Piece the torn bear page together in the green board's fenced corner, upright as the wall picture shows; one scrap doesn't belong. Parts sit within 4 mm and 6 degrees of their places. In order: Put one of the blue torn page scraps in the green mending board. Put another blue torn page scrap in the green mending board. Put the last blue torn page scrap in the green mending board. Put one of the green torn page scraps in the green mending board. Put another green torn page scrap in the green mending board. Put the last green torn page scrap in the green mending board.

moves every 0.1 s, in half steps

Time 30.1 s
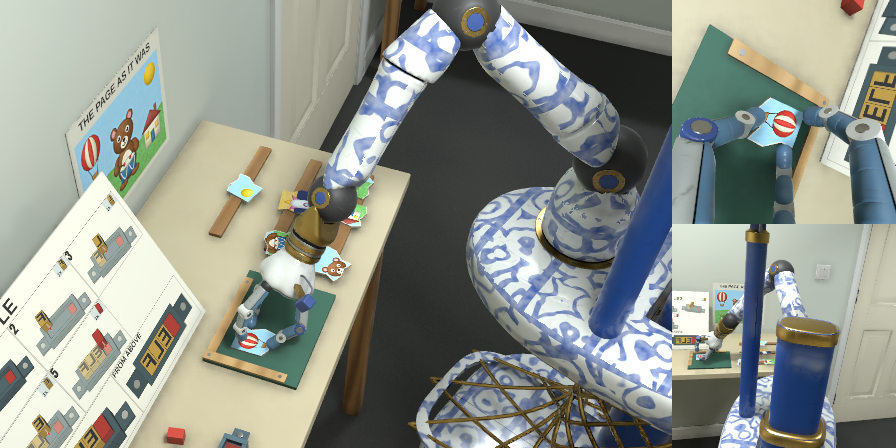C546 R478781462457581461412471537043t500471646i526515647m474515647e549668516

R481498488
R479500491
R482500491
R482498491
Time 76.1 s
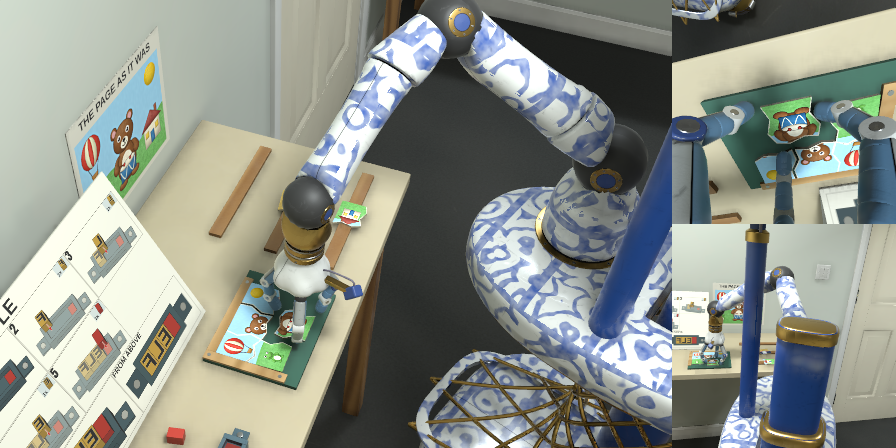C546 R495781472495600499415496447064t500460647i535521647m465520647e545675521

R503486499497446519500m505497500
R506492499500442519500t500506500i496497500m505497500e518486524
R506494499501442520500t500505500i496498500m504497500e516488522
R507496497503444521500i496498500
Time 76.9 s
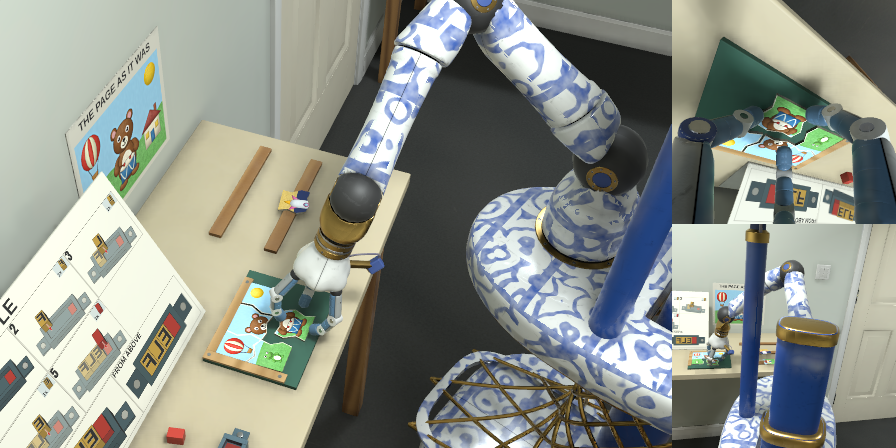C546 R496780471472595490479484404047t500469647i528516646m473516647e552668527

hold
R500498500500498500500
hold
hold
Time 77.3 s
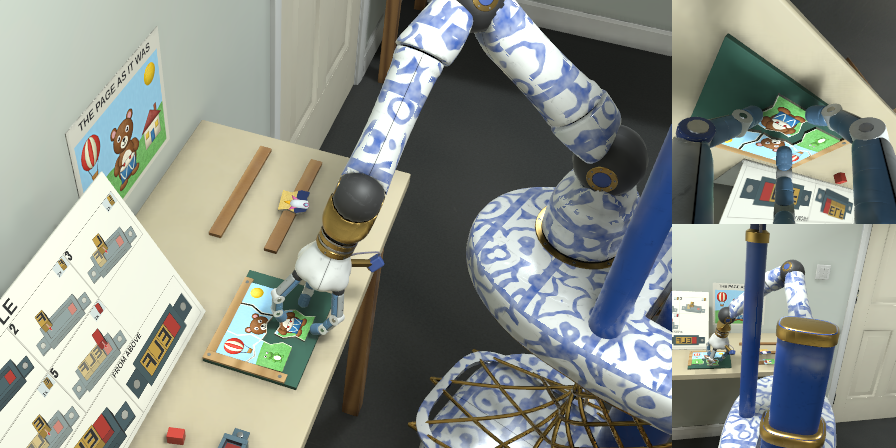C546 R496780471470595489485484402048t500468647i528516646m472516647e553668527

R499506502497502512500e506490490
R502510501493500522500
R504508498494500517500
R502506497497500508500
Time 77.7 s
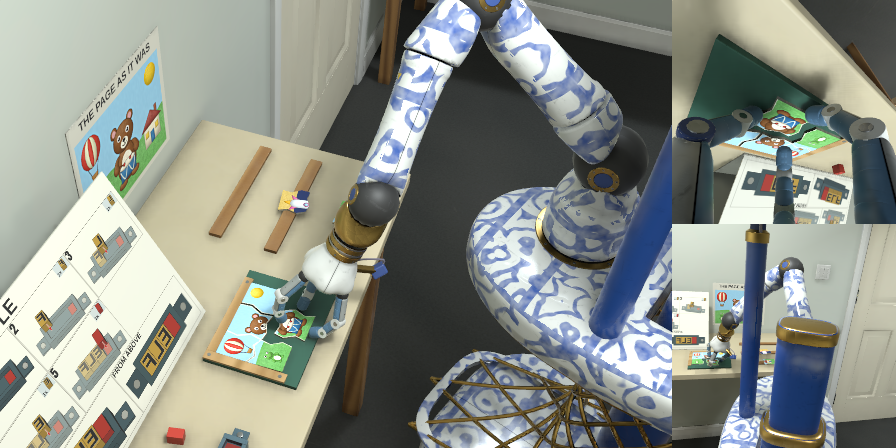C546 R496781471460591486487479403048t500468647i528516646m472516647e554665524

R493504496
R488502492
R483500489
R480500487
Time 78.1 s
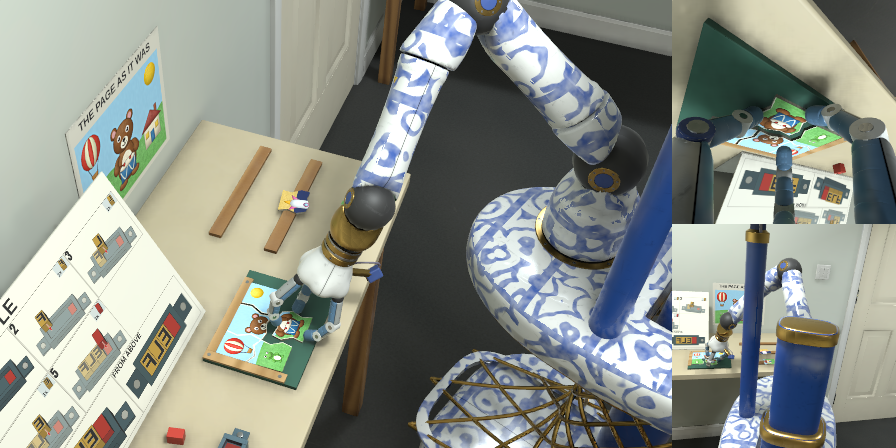C546 R494782469460591486487479403048t500468646i528516646m472516647e553666523

R478500486
R481502488
R487500491t500499501
R490500494
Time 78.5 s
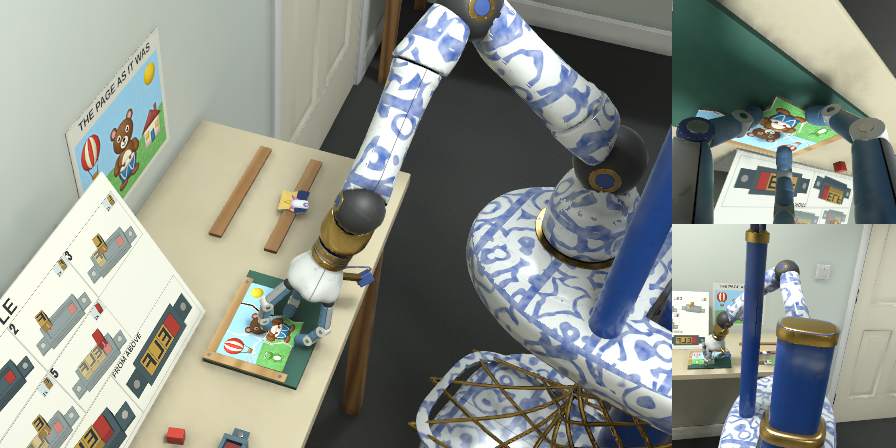C546 R490782467460591486487480403047t500468646i528516646m472516647e551668522

hold
hold
hold
R502492504i499500500
R505482508497500501500
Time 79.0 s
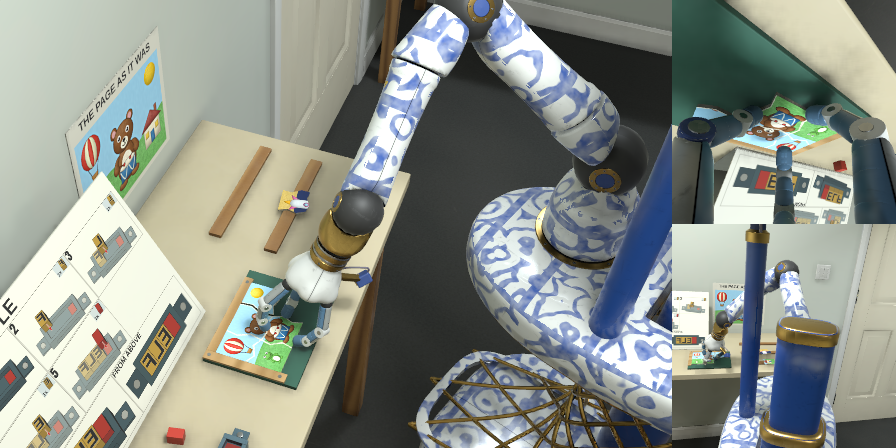C546 R490781467460591486487480403048t500468647i528516647m472516647e551668522

R503472518491504499500
R494472532482508498500
R479480551473514494500
R467490567468518491500t500501499
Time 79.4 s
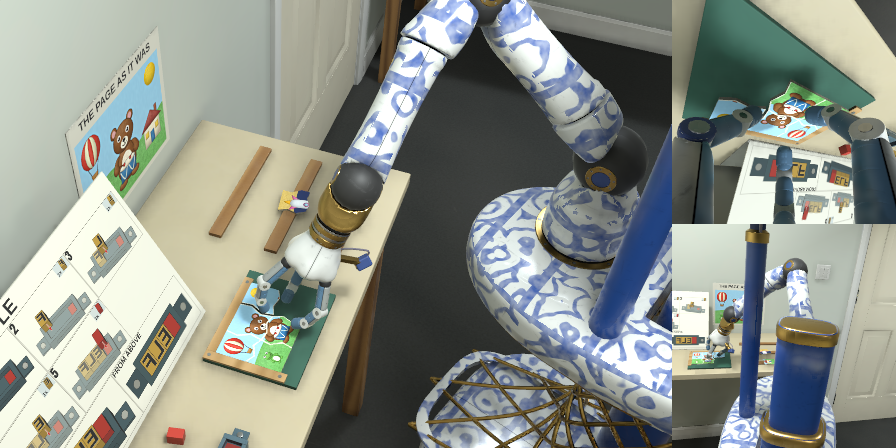C546 R489776471460589480483471406048t500467647i528516647m472516647e555666530

R461494572465518492500
R464498567468516491500
R473508547480512494500
R479518525489506498500
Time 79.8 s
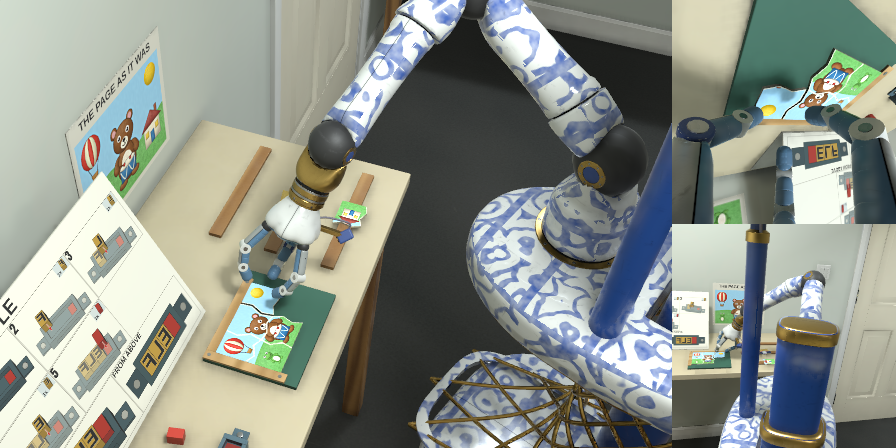C546 R482776485463586465469453417047t500468646i527516647m472516647e558678550

R487520506
R493516500
R497510493
R498504489
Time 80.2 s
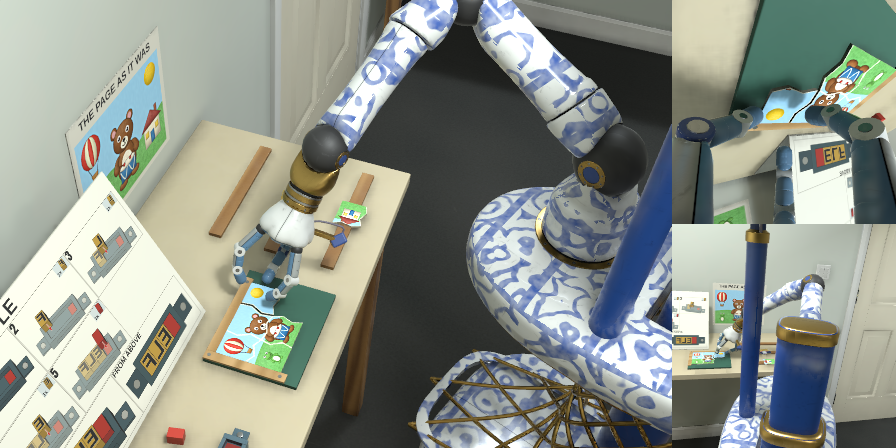C546 R480780486462585463468451419047t500468646i527516647m472516647e556681551

R496500488
R497498491
hold
hold
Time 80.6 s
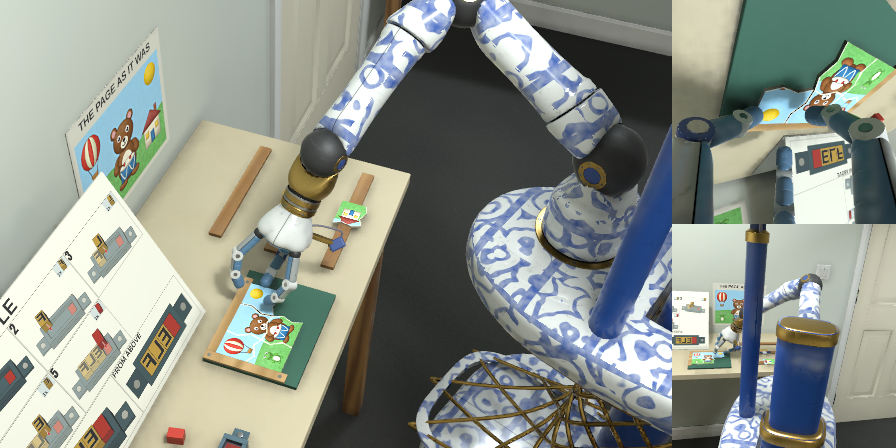C546 R479779484462585464468451419047t500468646i527516647m472516647e555681549

hold
R505490508
R509480515t500497500i503501500m497501500
R515472524500502500500t500491500i508504500m492504500
R520470532499504497500t500489500i510506500m490505500
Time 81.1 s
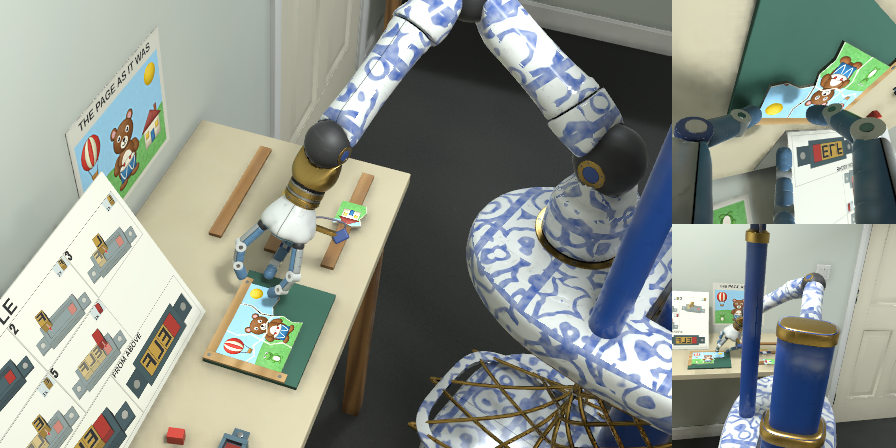C546 R481776487462585464467451419053t500465646i530517647m470517647e558678552

R531470544498508496500e548490540
R543476559494510494500e560490548
R554484571494512494500e570488550
R563492576495512492500
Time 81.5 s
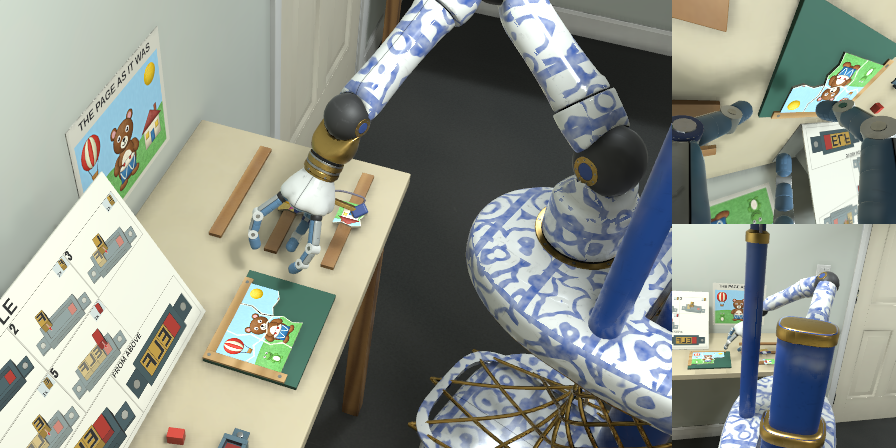C546 R489771498462585464460450423070t500457646i537522647m463521647e570675560

R566498578503514485500
R565500577511514476500
R562500573519514470500
R560502569522514466500
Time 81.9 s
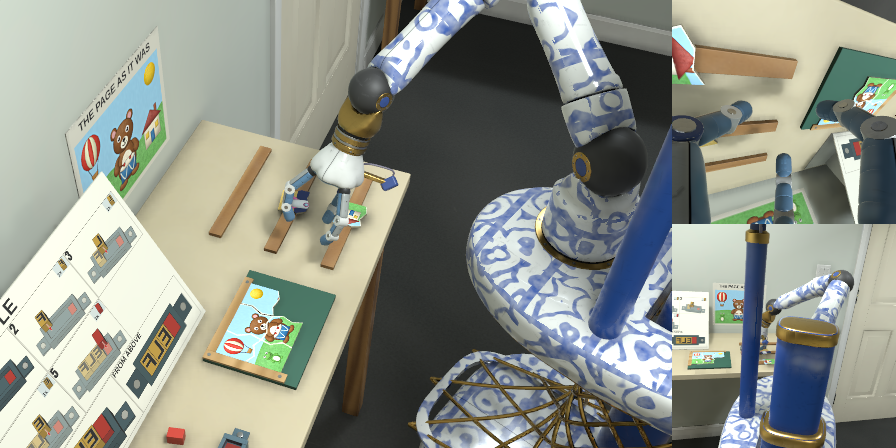C546 R502771512469591471448458425070t500457646i538522647m462521647e582670564

R557506567524514466500e509474482
R553512565526514467500
R547518556524512470500
R539520546520510477500
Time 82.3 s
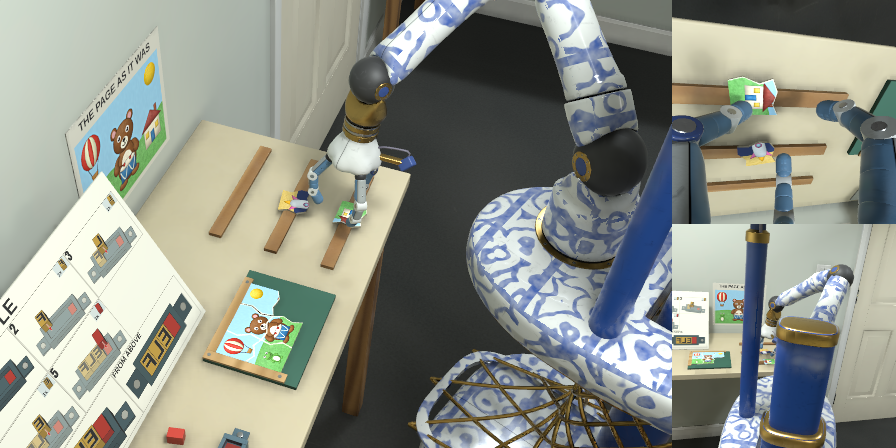C546 R515773528491599491433487427070t500457646i538522647m462521647e583666560

R528518534516506482500
R518516524513504487500
R509510513
hold
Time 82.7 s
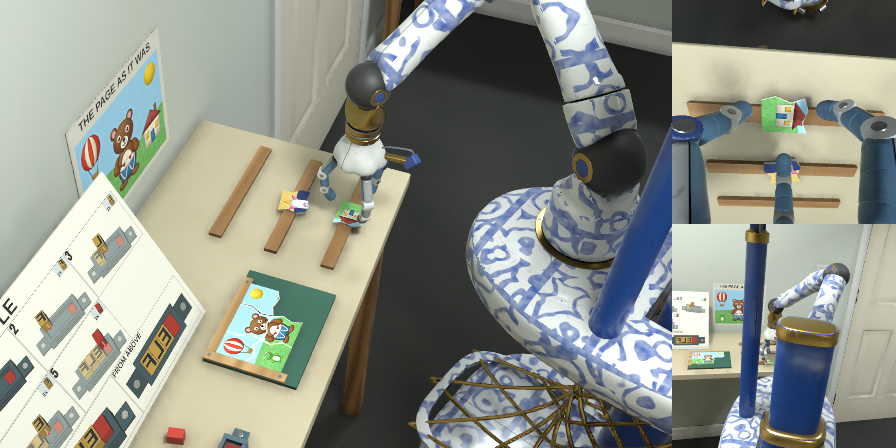C546 R520776533500600500430499429070t500457646i538522647m462521647e580665558

hold
hold
R499504497
R501512498501500498500
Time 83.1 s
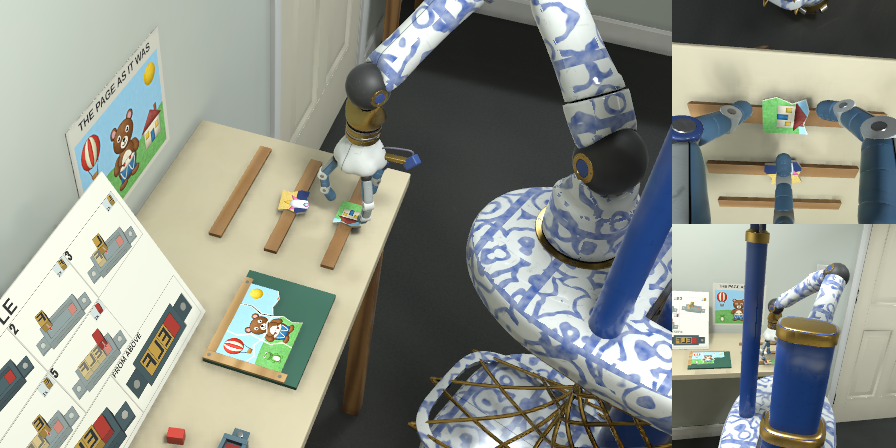C546 R520777533500600500430500429070t500457646i538522647m462521647e580665558

R501524498
R501532498
R501530498
R500524500
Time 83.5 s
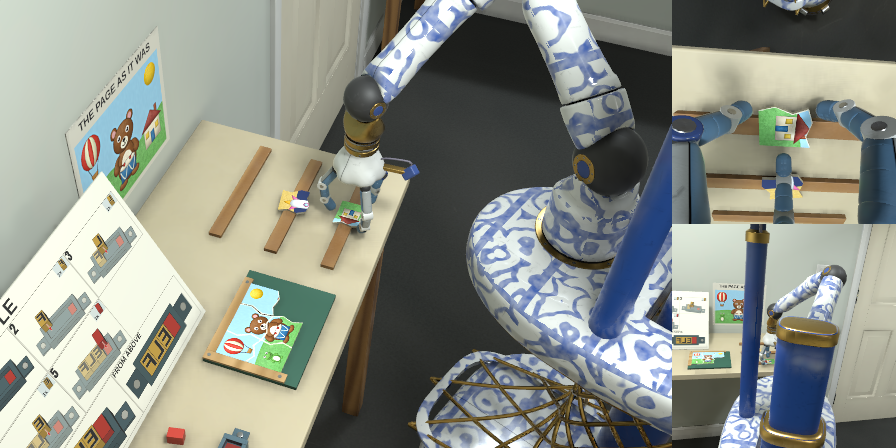C546 R520782533501600500430501429070t500457646i538522647m462521647e577668558

R500516500
R500508500e497510508
Re500508507
hold
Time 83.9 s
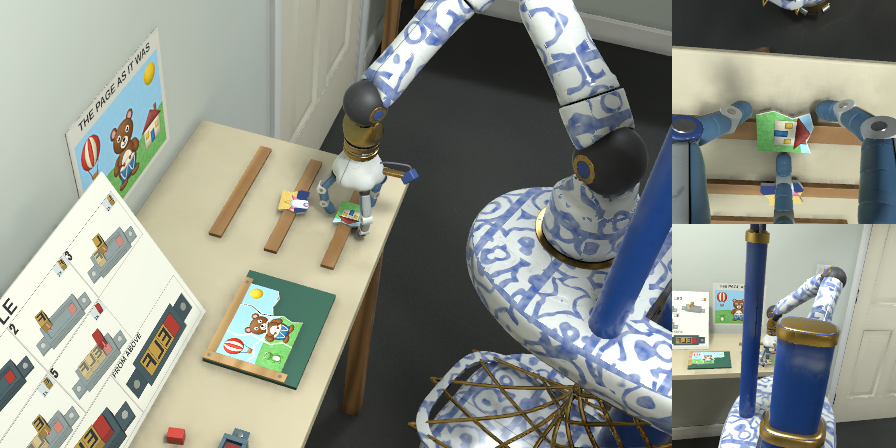C546 R520784533501600500430501429070t500457646i538522647m462521647e576669559

R502500501
Rt500502500i498498500m503499500
Rt500504500i496497500m505498500
R500500500t500504500
Rt500504500i496498500m505497500
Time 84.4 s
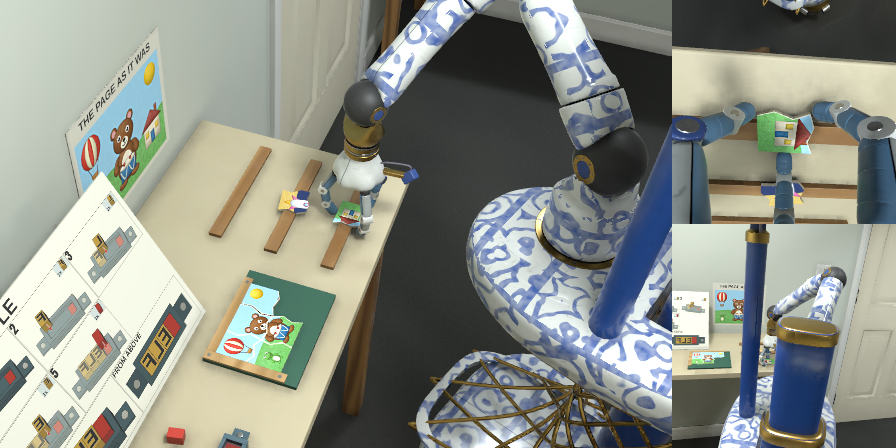C546 R520785533501600500430501429063t500460646i535520647m466520647e576669559

Rt500504500i496498500m505497500
Rt500504500i496498500m505497500
Rt500501500i499500500m501500500
Rt500501500i497498499m503498499
hold
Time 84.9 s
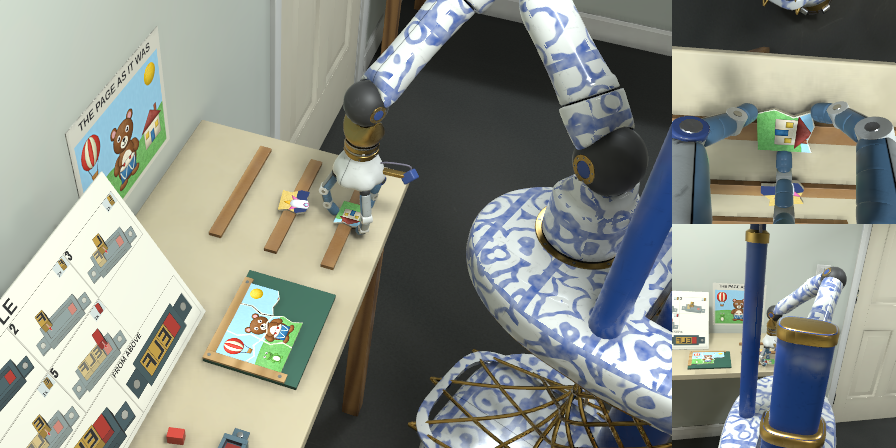C546 R520785533501600500430501429058t500463647i533519647m469518647e576669559

R500496500
R500490500
R500480500
R500474500t500502499
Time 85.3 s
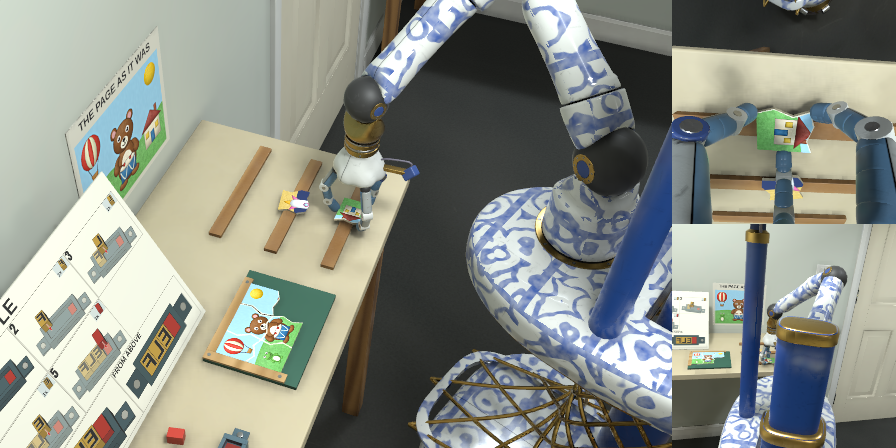C546 R520782533501600500430501429058t500462647i532518646m469518647e577668559

R500470500
R500472500
R500480500
hold
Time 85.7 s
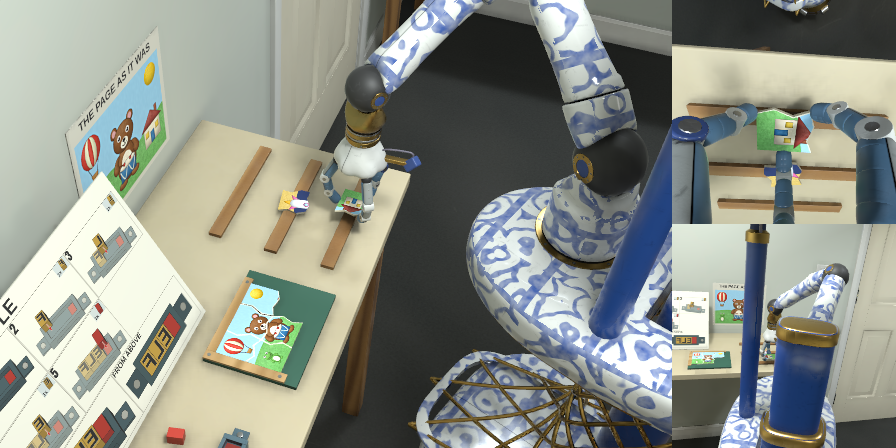C546 R520777533500600500430501429057t500462646i533518646m469518647e579666558

hold
hold
R493496481498514499500
R483494463498530499500
R476492444500546500500
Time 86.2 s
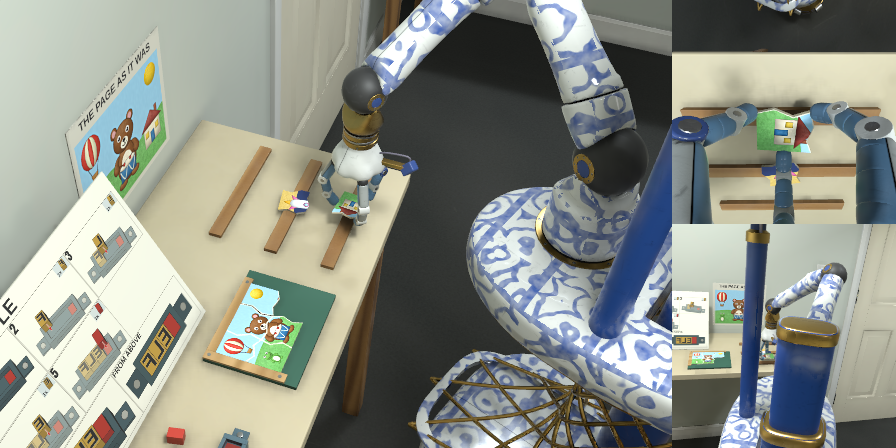C546 R518776530501600500423501436057t500462646i533518646m469518647e577665556

R472492429500558500500
R465492414500570500500
R460494403499580502500e447494435
R458498399499586502500
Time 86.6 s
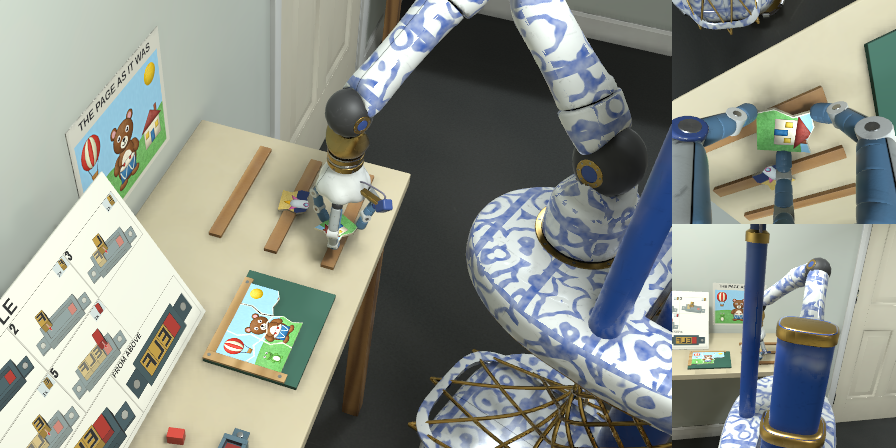C546 R511775513501600500402501480057t500462646i533518646m469518647e567663543

R459502398497586501500
R457506396498586499500
R459508400500584500500
R466510416499570502500
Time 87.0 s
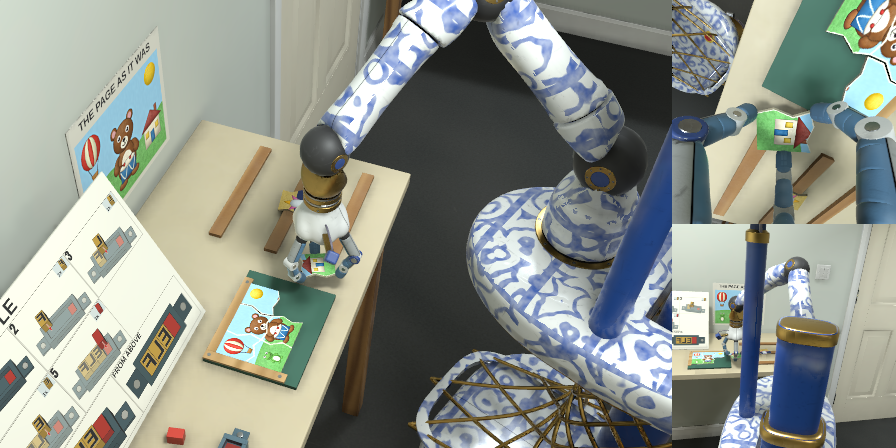C546 R502776492501600500409501541057t500462646i533518646m469518647e556664527

R474510436499556502500e470516454
R481510455499540502500
R486508470499526502500
R494504484499514502500
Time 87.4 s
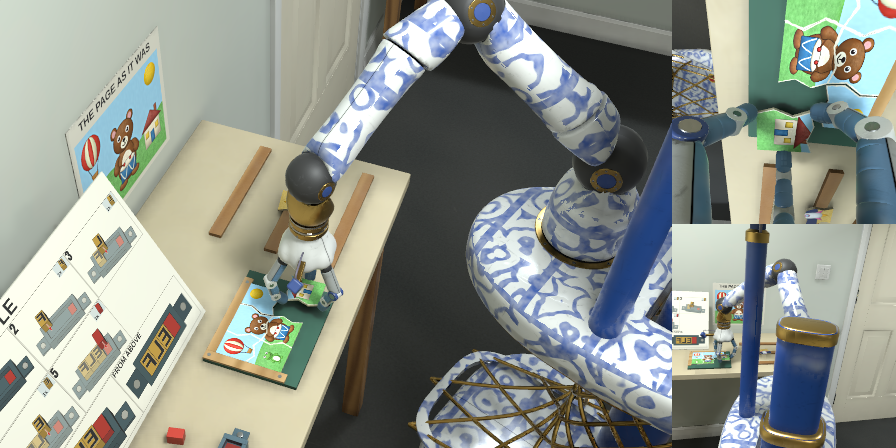C546 R497779481500600500426500567057t500462646i533518646m469518647e551667519

hold
hold
hold
R499504502
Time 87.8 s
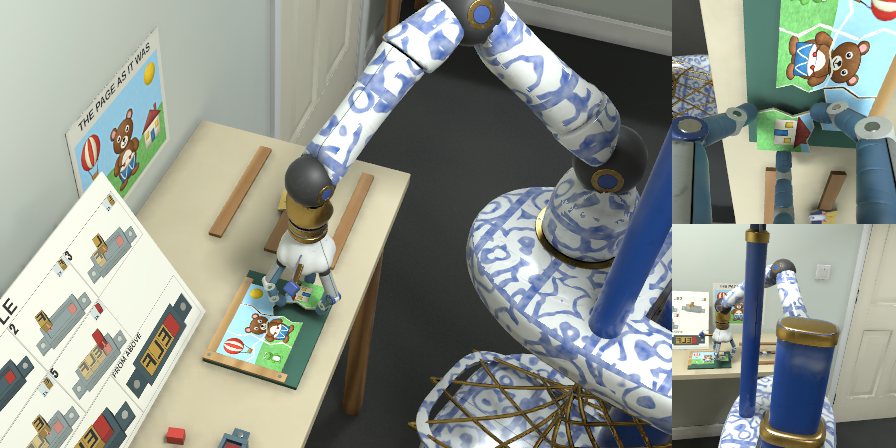C546 R497779480500600500427500569057t500462646i533518646m469518647e550667518

R499512502
R497518501501500498500
R497518501
R499514502
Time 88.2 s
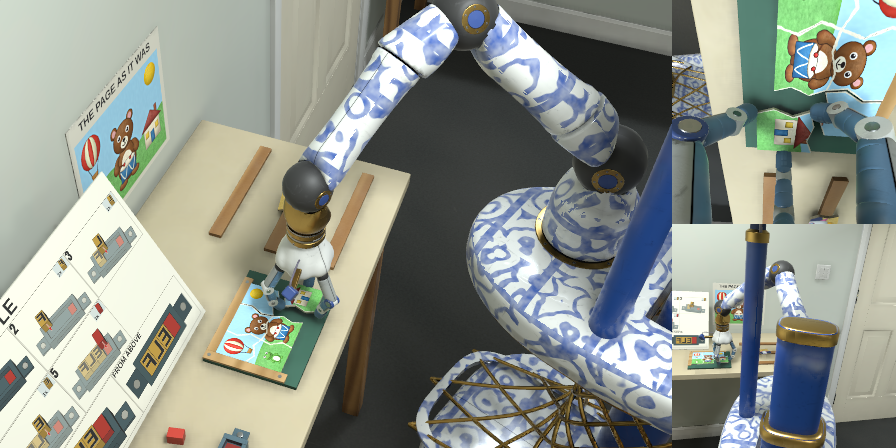C546 R497782481501600500427500569057t500462646i533518646m469518647e549669518

R500510500i498498500m502500500
Rt500501500i499499500m501500500
R500500500t500499500i501500500m499500500
Rt500498500i501501500m499501500
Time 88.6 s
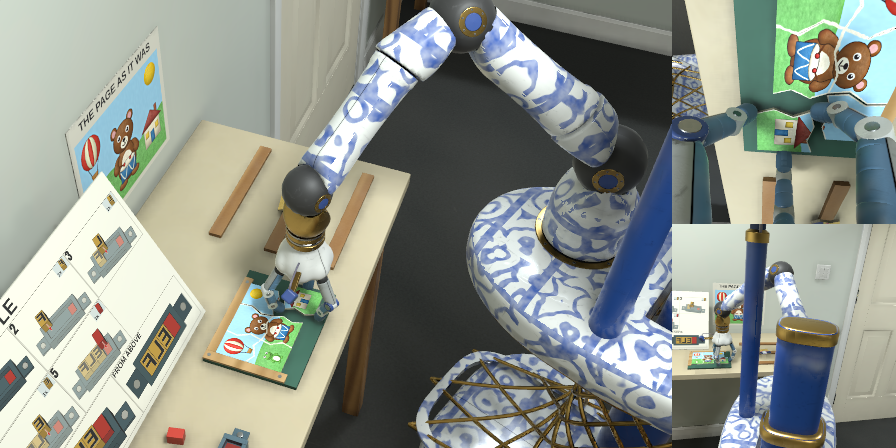C546 R497783481501600501427500569058t500462646i533518647m469518647e548670517

Rt500498500i502501500m498501500
Rt500498500i502501500m498501500
Rt500499500
Ri501501500
R500498500499500502500m497502500
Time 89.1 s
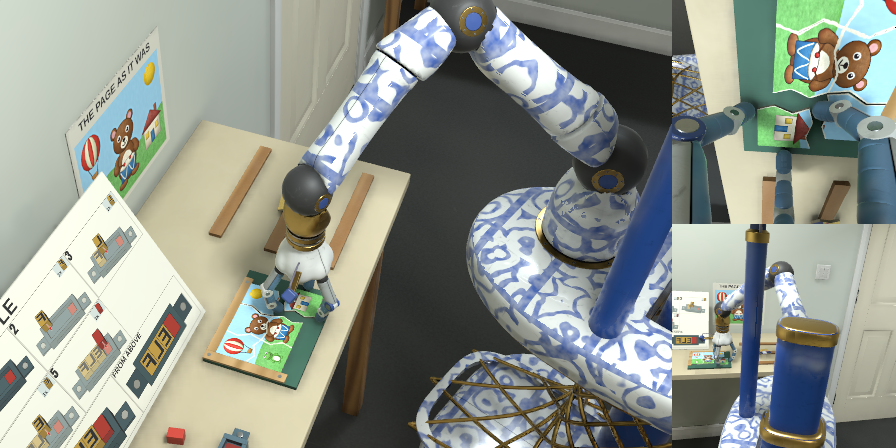C546 R497783481500600500427500569063t500460646i535520647m467519647e548670517

R502490501495496508500
R503482502491490518500t500502501i497499500m503498500
R507482504487486527500t500504501i495498500m505497500
R507488507484484532500t500505500
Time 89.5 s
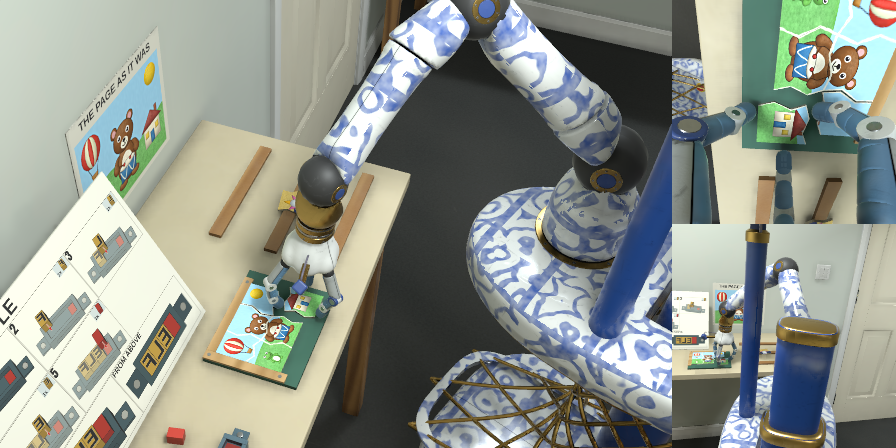C546 R497781481489599494424495564060t500461647i533519647m467518647e553664520

R511492509483484534500t500502500i498499500m502499500
R512494510485484535500t500503499i497498499m504498499
R512500508487482535500t500502500i498499500m501500500
R511504505488484533500t500503499i497498499m503498499
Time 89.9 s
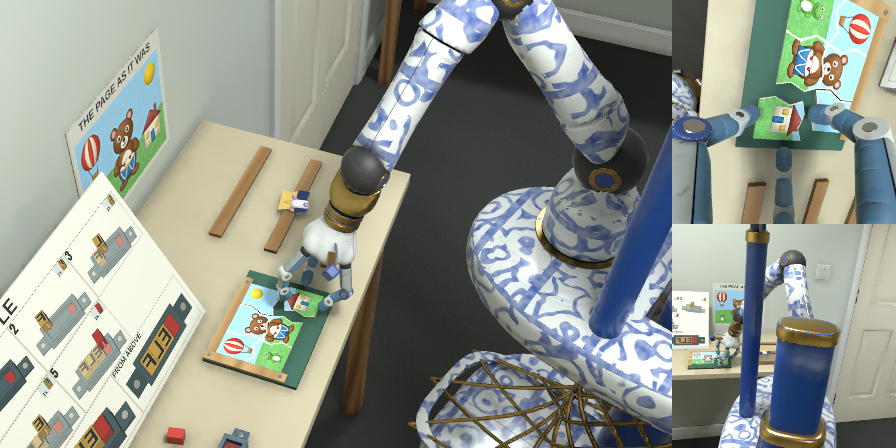C546 R499779482466592481419482556052t500465646i530517646m471517646e562657519

R506502502491490521500
R503496499t500500501i500500501m499500500
Rt500499501i501500501
hold
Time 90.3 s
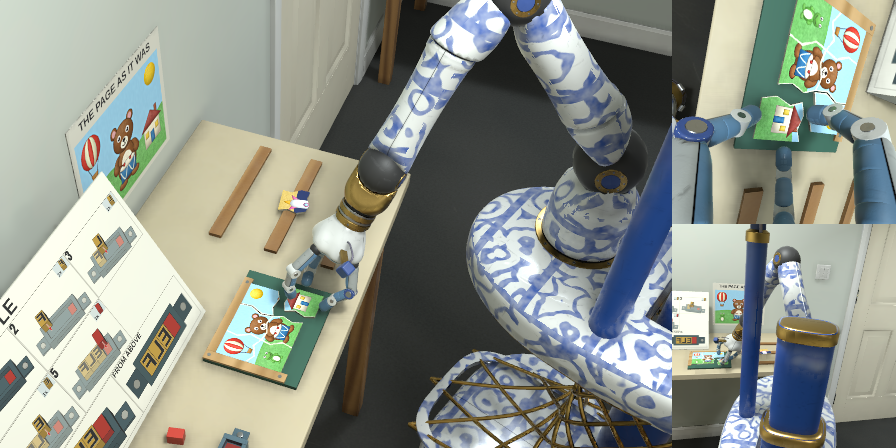C546 R499780483459588476419477553051t500466647i529517647m471516646e564654512

R501500498499500502500
R503506499494500510500
R503508502490500520500
R499506502493500519500
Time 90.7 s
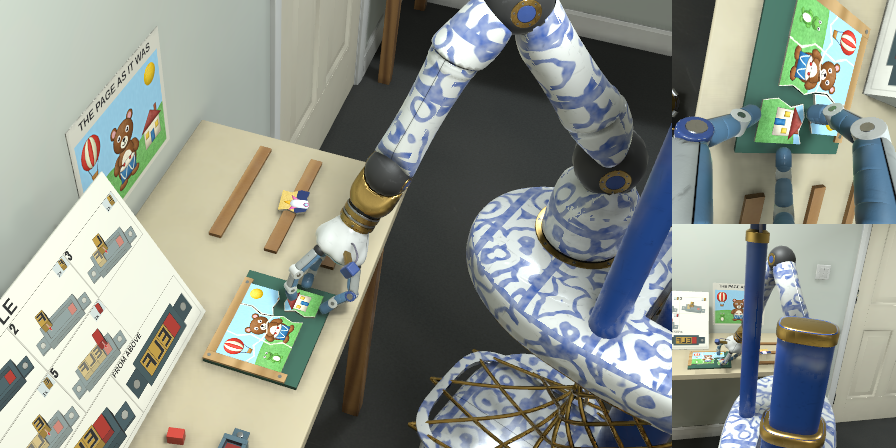C546 R499780482455585473420475554052t500466647i529517647m471516646e563654505

R496504502
R492502497
R488500492
R483502489
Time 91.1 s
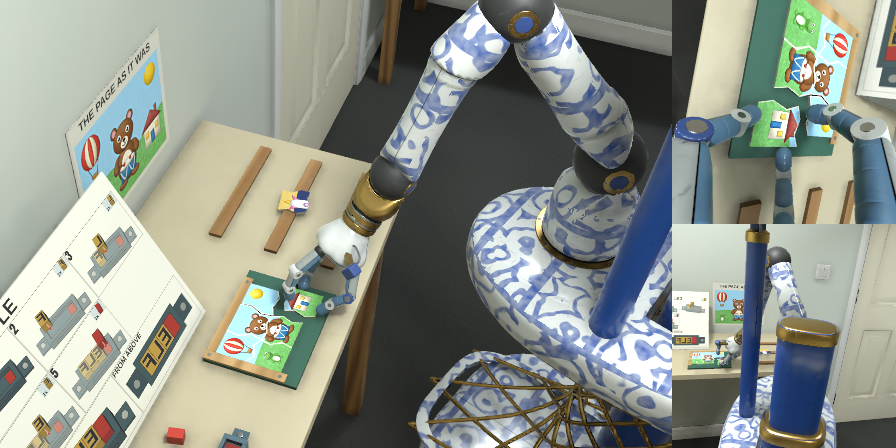C546 R498781482450582472421471555051t500466647i529517647m471516646e562655503

R480500490
R479500489t500499500
R480500490499502502500
R487500491
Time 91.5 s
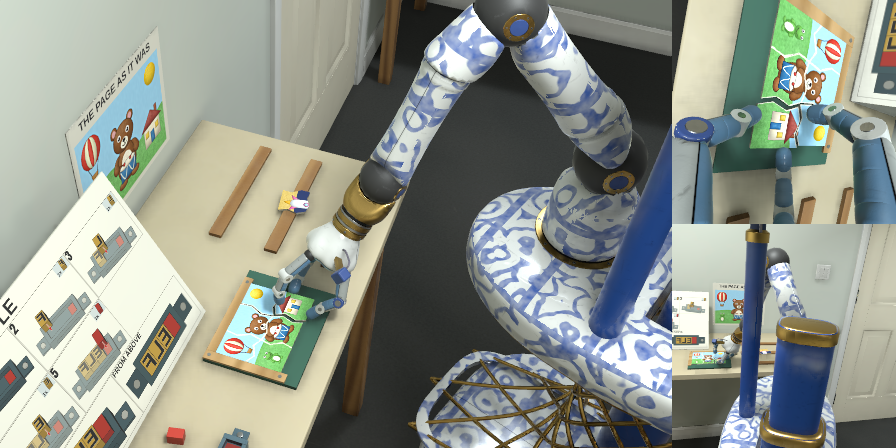C546 R494781480450582472422471555051t500466646i529517647m471517646e561656502

R492500495t500499500
R495500497500500500500
Rt500499500
Rm500501500
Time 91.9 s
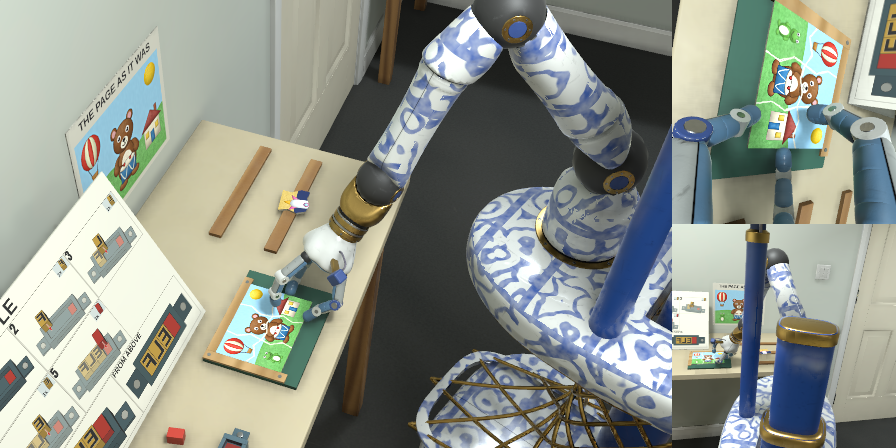C546 R493781479450582472422471555052t500466646i529517647m470517646e560657502

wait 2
R503492502m501500501
R506480506t500496501i503502500m498502501
R509470508t500491500i508505500m493504500e526480512
R512464510t500486500i512507500m488507500e531478518
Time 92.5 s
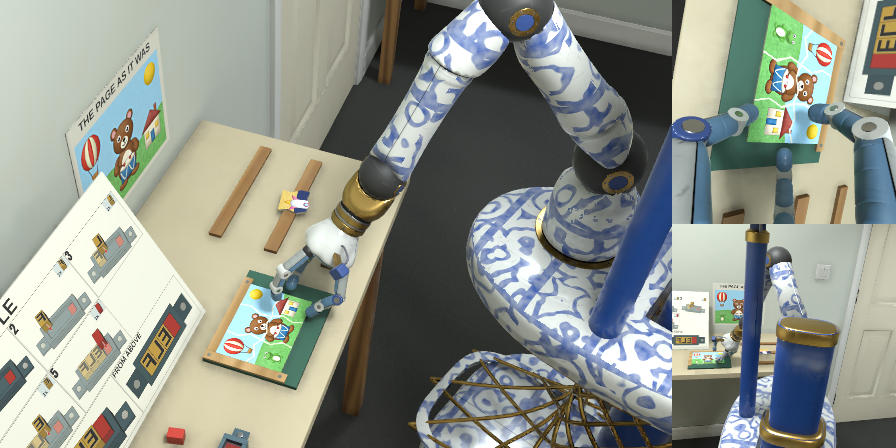C546 R494777480449581472422471555058t500462647i532518647m468519647e563654504

R513456518t500484500i515509500m485508500e540474530
R514448523t500486500i513508500m487507500e547472545
R513446528t500492500e551474554
R514444530e552478560
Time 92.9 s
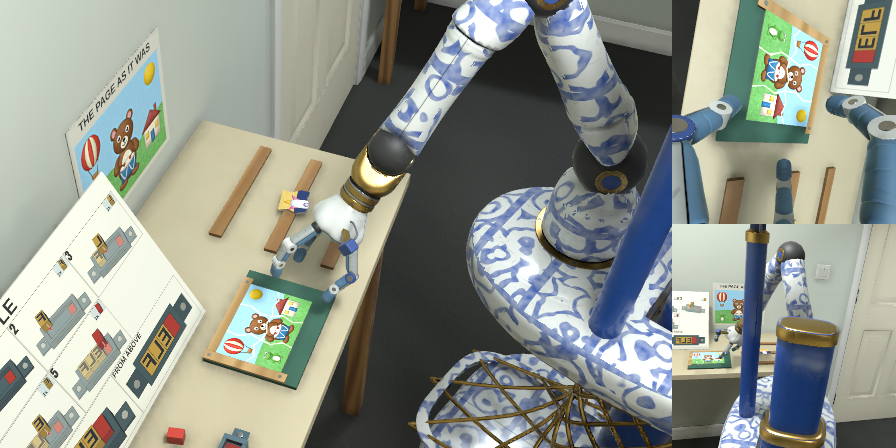C546 R497767484449581472422470555093t500445647i547527647m453527647e573649512

R510446533e552478541
R510448533
R512456526
R510466521
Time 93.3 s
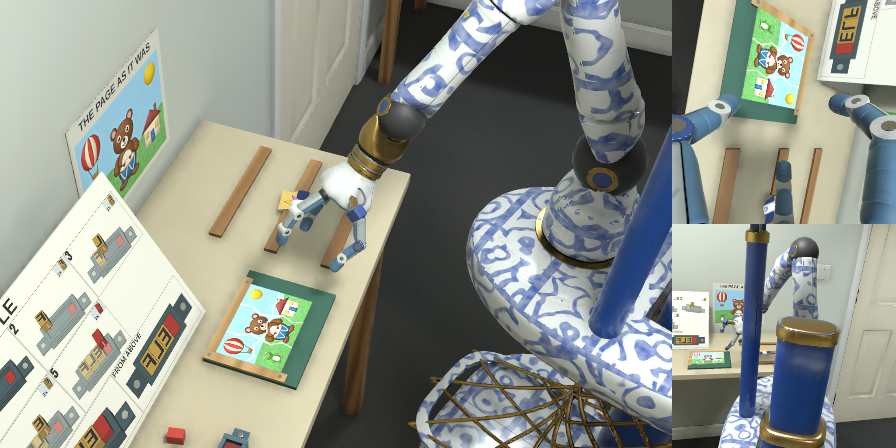C546 R499756490449581472422470555095t500444647i548528647m452528647e584644515

R506478516
R503490507
R502498501
R500500500
